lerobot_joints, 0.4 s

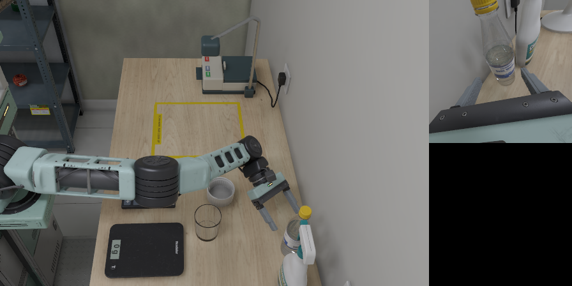R joints 16 82 59 69 52 -86 117, 950 -150 102, 50 -70 -52, -81 -58 0, 85. Torso joints 797. Camera 661 -760 1107, 7 67 -74, 100 -6 5
{"j1.pos": 16.0, "j2.pos": 82.2, "j3.pos": 59.2, "j4.pos": 68.7, "j5.pos": 52.4, "j6.pos": -85.7, "j7.pos": 116.6, "grip.pos": 77, "t1.pos": 797.1}

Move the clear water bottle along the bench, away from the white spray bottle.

{"j1.pos": 16.4, "j2.pos": 82.6, "j3.pos": 58.9, "j4.pos": 67.9, "j5.pos": 52.0, "j6.pos": -84.6, "j7.pos": 116.2, "grip.pos": 77, "t1.pos": 797.0}
